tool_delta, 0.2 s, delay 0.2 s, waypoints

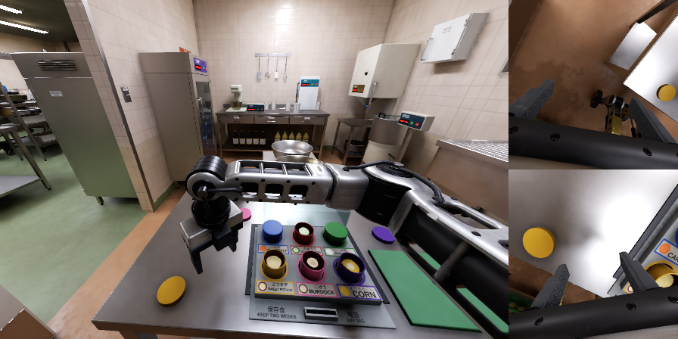R -85 346 256, -5 100 6, 78 0 62, 74. L -445 211 147, -5 99 13, 95 1 33, 110. Base. Camera 430, 0 45 89, 100 0 0

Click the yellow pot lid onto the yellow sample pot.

R536414513502503481500 L499501500500500500500
